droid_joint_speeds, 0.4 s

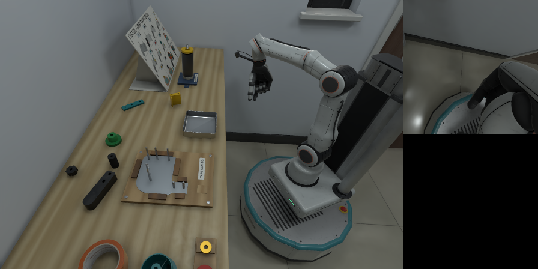R joints 76 1 96 -45 109 34, 164 -414 737, 33 40 -85, -76 -43 -49, 29, tips 21 32 176, 22 103 178, 9 62 105, -14 57 94, -31 56 85. Torso joints 99. Base. Camera 815 475 1481, -26 -66 -70, -94 35 2

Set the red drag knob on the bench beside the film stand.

[0.00, 0.00, 0.01, 0.00, -0.01, 0.00, 0.79, 0.000, 0.000, 0.000, 0.000, 0.000, 0.000, 0.000, 0.000, 0.000, 0.000, 0.000, 0.000, 0.000, 0.000, 0.000, -0.012, 0.000, 0.000, 0.000]
